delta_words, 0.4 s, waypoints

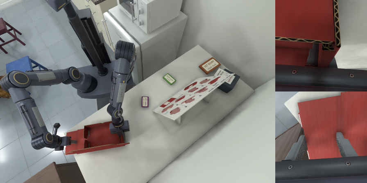R -487 905 61, 9 100 1, 99 -9 14, 61. L -148 898 89, 9 83 -56, 99 0 16, 9. Base. Camera 920, -6 91 41, 100 6 0

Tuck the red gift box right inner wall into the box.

R right 19 up 34 away 3 tipleft 1 close 7 L down 4 near 2 tipnear 2 close 1 B500500500
